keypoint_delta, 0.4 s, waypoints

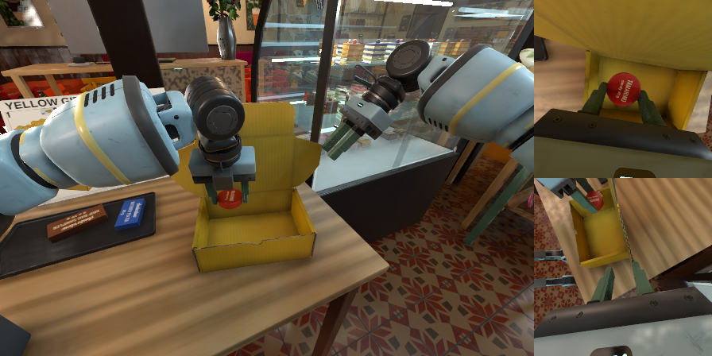R 148 214 432, -59 80 -6, -9 0 100, 32. L -80 285 347, -3 97 23, 100 1 9, 54. Base. Camera 407, 0 56 83, 100 0 0

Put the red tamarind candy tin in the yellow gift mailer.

R501501501 L550502516491500504501500496 B500501500
